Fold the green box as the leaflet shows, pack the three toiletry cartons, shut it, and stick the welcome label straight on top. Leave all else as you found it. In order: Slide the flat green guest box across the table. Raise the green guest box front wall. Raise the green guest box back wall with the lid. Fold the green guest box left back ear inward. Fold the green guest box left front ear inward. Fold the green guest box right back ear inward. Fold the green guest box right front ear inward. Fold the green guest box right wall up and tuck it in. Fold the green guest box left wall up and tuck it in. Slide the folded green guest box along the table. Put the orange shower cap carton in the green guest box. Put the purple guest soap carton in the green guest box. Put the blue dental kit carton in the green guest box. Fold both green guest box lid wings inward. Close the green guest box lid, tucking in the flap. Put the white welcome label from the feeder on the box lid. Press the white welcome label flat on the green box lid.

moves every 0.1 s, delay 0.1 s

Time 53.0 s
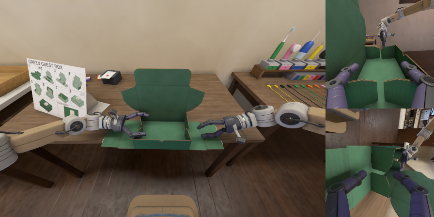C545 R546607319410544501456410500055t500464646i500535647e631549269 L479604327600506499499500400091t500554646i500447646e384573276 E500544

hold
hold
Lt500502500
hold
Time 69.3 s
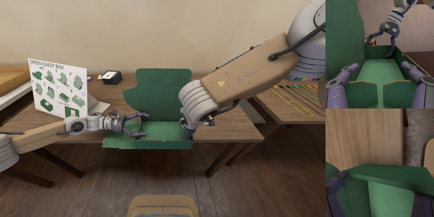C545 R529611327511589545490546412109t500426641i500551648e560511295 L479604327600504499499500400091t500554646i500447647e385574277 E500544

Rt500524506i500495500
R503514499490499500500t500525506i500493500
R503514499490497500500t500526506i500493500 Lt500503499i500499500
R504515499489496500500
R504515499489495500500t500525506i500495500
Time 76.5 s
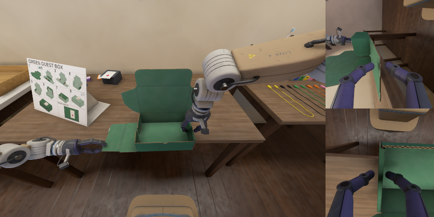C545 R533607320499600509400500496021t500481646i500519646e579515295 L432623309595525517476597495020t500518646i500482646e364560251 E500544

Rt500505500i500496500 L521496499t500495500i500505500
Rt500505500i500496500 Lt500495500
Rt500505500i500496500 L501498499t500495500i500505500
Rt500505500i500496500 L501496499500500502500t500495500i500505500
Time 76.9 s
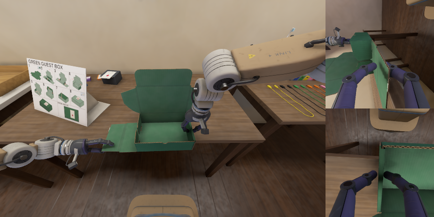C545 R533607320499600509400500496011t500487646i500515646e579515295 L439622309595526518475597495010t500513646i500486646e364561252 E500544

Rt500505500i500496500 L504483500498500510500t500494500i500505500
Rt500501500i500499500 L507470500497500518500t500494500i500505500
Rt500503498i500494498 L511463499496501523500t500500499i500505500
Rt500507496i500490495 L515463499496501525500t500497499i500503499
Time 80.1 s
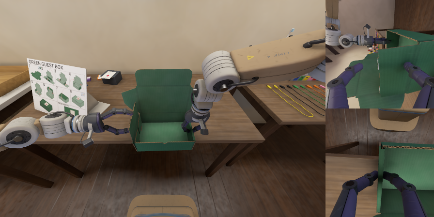C545 R533607321499600509400500496003t500491645i500510645e579514295 L468584315598509519491600500085t500558643i500456646e365556257 E500544

L495516502501498483500t500490502
L501524500500499495500t500491502
L504527500500500502500t500493501e507510509
L504525501500500506500t500495501
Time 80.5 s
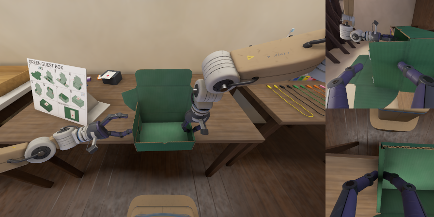C545 R533607321499600509400500496003t500491645i500510645e579514295 L465591316597489522511599501071t500544645i500456646e369567257 E500544

L507516501499500514500
L510503501498500521500t500505501
L513497500499500526500t500505501
L514496499499500528500t500505501
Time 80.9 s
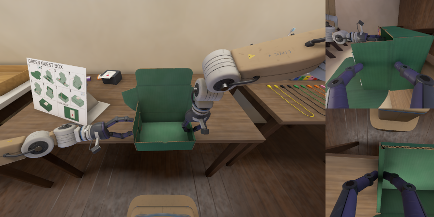C545 R533607321499600509400500496003t500491645i500510645e579514295 L468596317597511522489599500069t500541646i500456646e368562259 E500544

L514497498499501531500i500501500
L514499499498501532500t500502500
L514502499499500532500i500502500e522470538
L513505499499500531500t500496499i500507500e530466543
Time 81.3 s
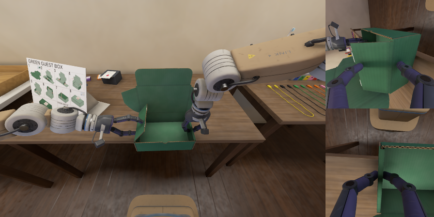C545 R533607321499600509400500496003t500491645i500510645e579514295 L473597317584551521448586498072t500545647i500456646e370552266 E500544

L512507499499500530500t500494499i500510500e538467544
L510508500499500529500
L507504500499500519500t500494500i500510500
L503501499500499508500
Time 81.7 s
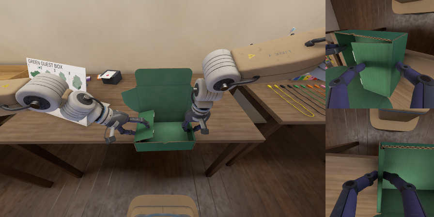C545 R533607320499600509400500496003t500491645i500510645e578514295 L476601317557579520419559497063t500541646i500462646e383538283 E500544

Lt500496500i500504500
Lt500498500i500502500
L502500499t500499500i500501500
L503501499499501502500t500497500i500503500
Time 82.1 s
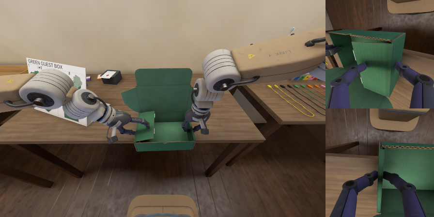C545 R533607320499600509400500496003t500491645i500510645e578514295 L476601317554581521417556497059t500539646i500464646e387536286 E500544

L505505499499501510500t500495499i500506499
L507510498499500518500t500493499i500508499
L507513498500500522500i500508499
L505514498500500522500
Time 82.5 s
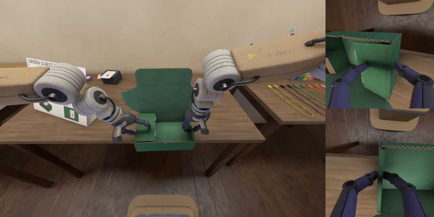C545 R533607320499600509400500496003t500491645i500510645e579514295 L477604317540590519409542496054t500537645i500467646e395532290 E500544

L503514498499500520500t500495500
L502513497499499519500t500493500i500506500
L501512497499499518500t500493500i500505500e548486507
L500510497499500517500t500493500i500505500e547485503
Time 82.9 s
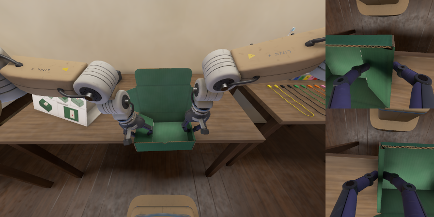C545 R532607320499600509400500496003t500491645i500510645e578514295 L476610316514597518401515496045t500533645i500472646e414527297 E500544

L499508498500500516500t500493499i500505499e545484499
L498507498500500514500t500493499i500507499e541488497
L498505499500500513500t500493499i500509499e536489495
L497503499499500512500t500493499i500509499e533491494
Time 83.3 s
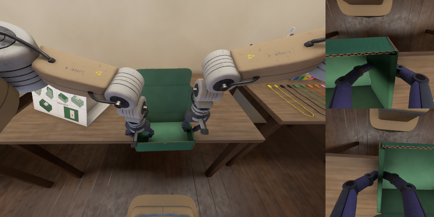C545 R532607320499600509400499496003t500491645i500510645e578514295 L475613316493598517400493496035t500528645i500476645e432520297 E500544

L497502499500500509500t500492498i500510498
L496500499500500506500t500491498i500510498
L495500498t500490498i500511497
L495499499t500491498i500512496
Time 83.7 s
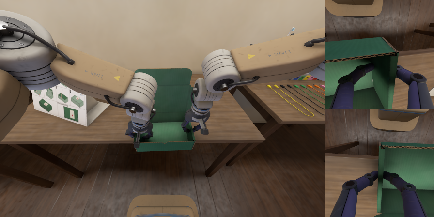C545 R532607320499600509400499496003t500491645i500511645e578514295 L473614316481597517402482496024t500521644i500481645e442518295 E500544

L495499499500500501500t500491498i500515495
L494499499i500518494
L494499499500500498500t500491497i500520493
L494500498501499496500t500491497i500522492
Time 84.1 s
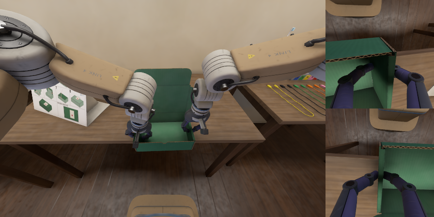C545 R532607320499600509400499496003t500492645i500511645e578514295 L472614316481597517402482496022t500518644i500480645e441518295 E500544

R501501498500501499500 L495500498500499495500t500491497i500523491
L496500499500500495500t500491496i500525490
L496500499500500495500t500490496i500526489
L496500499500500495500t500490496i500527489
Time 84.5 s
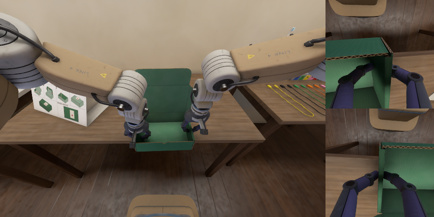C545 R532607320499600509400499497003t500492645i500511645e578514295 L472614316489598517401490496020t500517644i500480645e435518296 E500544

L496500499500500493500t500489496i500528488
L496500499500500492500i500529487
L496501499501500491500t500488496i500530486
L496501499501500491500t500488495i500531484
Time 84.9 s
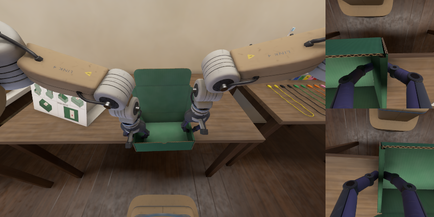C545 R532607320499600509400499497003t500492645i500511645e578514295 L471614316499598517400500496018t500515643i500481646e427518296 E500544

L497500499500500494500t500488495i500532483
Lt500486495i500535482
Lt500486495i500534482
Li500529484
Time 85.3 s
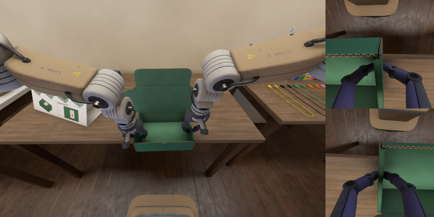C545 R532607320499600509400500497003t500492645i500511645e578514295 L471615316506598518400506496005t500512642i500490644e421520296 E500544

Lt500492498i500516493
Lt500496500i500509497
L501500499500505502500t500499500i500503499
L501500500500511506500t500501499i500500499
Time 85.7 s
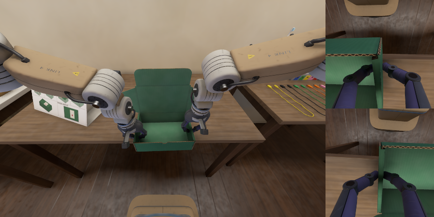C545 R532607320499600509400500497003t500492645i500511645e578514295 L471614316506598518400506497005t500512643i500491644e420520296 E500544

L498499503500519510500t500503499i500498499
L494497505499526513500t500504499i500496499
L492495506499529516500t500519502i500479501
L492493507500529517500t500531503i500463500
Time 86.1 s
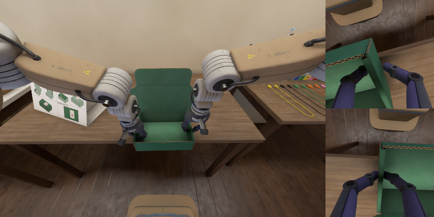C545 R532607320499600509400500497003t500492645i500511645e578514295 L469614317496599516404491527016t500516642i500483645e426518296 E500544

L494492508502527517500t500535503i500451497
L497491508504527516500t500526501i500464498
L500490509505527515500i500487500
L502489510507527515500i500503502
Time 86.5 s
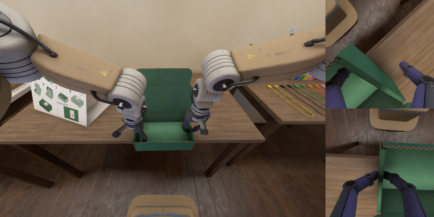C545 R532607320499600509400500497003t500492645i500511645e578514295 L467611321480595524427469561099t500553646i500438644e437514295 E500544

L506490507508526514500t500502500i500507502e528491490
L509492503509525513500
L510493499511523511500
Rt500523487i500465478 L508494497512522509500
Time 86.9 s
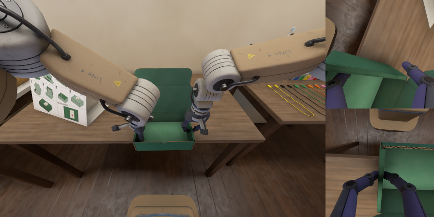C545 R532607320499600509400500497003t500492645i500511645e578514295 L469607325475586544462450578097t500556646i500443646e448510291 E500544

L506496498508520505500e504501500
L504498499503518502500
L502500500498512500500
L500502500495505499500
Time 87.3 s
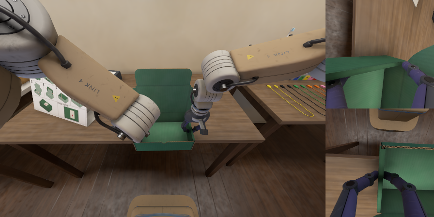C545 R532607320499600509400499497003t500492645i500511645e578514295 L472607325484580557487441580097t500557646i500443646e451510290 E500544

L499504500493502498500
L499507499493501499500e483508508
L499508498492500499500
L499510497492500499500i500500501
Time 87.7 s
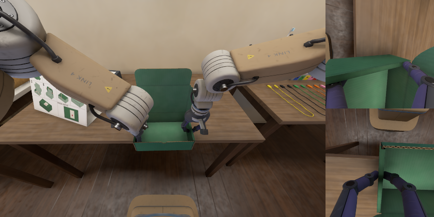C545 R532607320499600509400499497003t500492645i500511645e578514295 L472608325486585550489448585098t500560645i500445646e445510292 E500544

R501501499 L499512497491501499500
L499514498491501499500t500492502i500498500
Lt500488504
L499511499t500484505i500497499
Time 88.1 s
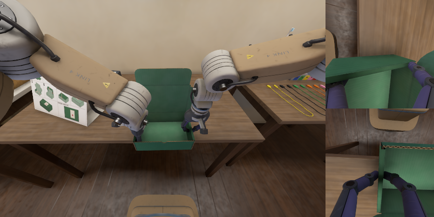C545 R532607321499600509400499497003t500492645i500511645e578514296 L472610325488588546489453588106t500568642i500446647e442512294 E500544

Lt500485505i500499500
Lt500484504i500505500
L499509498494499500500t500480504i500512500
L500502499499497500500t500474504i500520500
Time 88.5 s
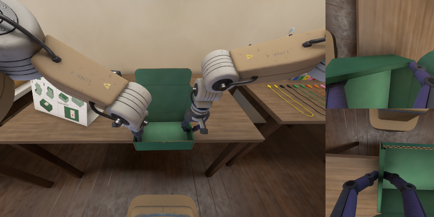C545 R532607321499600509400499497003t500492645i500511645e578514296 L472610325488588547489452587105t500569643i500447647e442512294 E500544

L501495501505494501500
L503489500509490502500t500480502i500505500
L505485498511489502500t500487501i500497500
L504488498508492502500t500501499i500485499e520503495
